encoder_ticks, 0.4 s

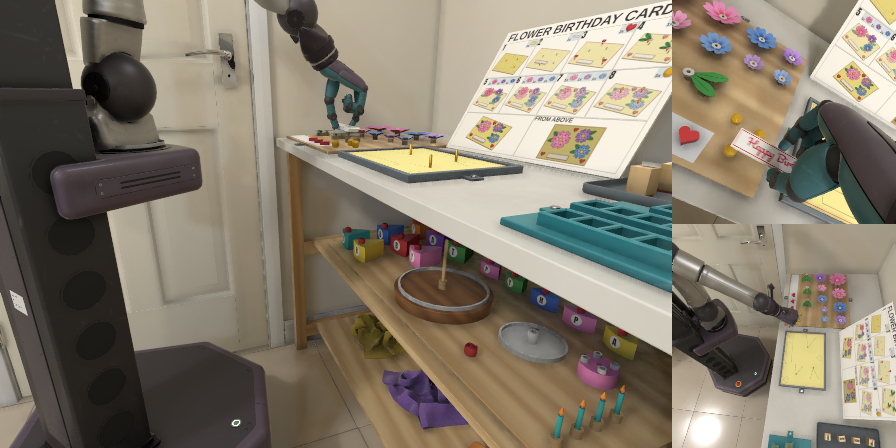R joints 70 8 28 121 26 17 -24, 410 -250 848, 11 14 -98, 78 -62 0, 12, tips 16 27 124, 15 66 125, 6 43 70, -10 41 62, -21 40 57. Torso joints 504. Base. Camera -350 -697 901, 81 50 -31, 52 -85 0
2848,2139,2369,3427,2344,2241,1772,12,16,27,124,15,66,125,6,43,70,-10,41,62,-21,40,57,504,0,0,2048

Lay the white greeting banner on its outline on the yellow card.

3088,2210,2423,3367,2448,2324,1496,10,16,29,124,15,64,125,6,43,71,-10,41,62,-21,40,57,504,0,0,2048
